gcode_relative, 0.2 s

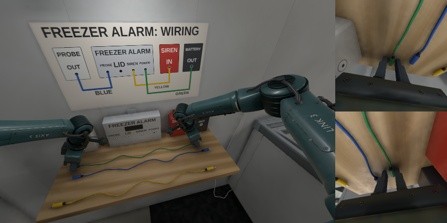R 520 -255 15, 1 -41 -91, 100 2 1, 20. L 514 279 15, -1 41 -91, -100 -2 0, 22. Base. Camera 114 -19 496, 81 -19 -55, -22 -97 0

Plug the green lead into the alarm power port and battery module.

T1 G91 G1 X0.0 Y0.0 Z0.0 A0.0 B0.0 C0.0 S0.4
T2 G91 G1 X0.0 Y0.0 Z0.0 A0.0 B0.0 C0.0 S0.2
